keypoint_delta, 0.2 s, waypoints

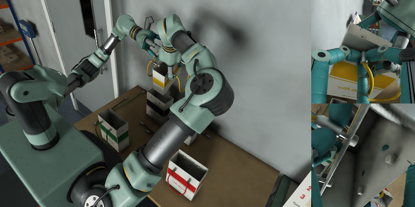R 91 460 726, 11 88 46, 83 17 -53, 68, tips 0 -45 146, 33 26 146, -30 25 145. L 69 410 763, 79 22 -57, -38 -55 -74, 6, tips 0 14 132, 9 -7 133, -7 -5 132. Base. Camera 1801, 4 68 73, 100 -6 0

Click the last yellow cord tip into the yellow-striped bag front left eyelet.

R493498503515504490489497506t499508499i497482497m507493498 L497500501497499495500504502t500482487i477515477m522514477 B500500500
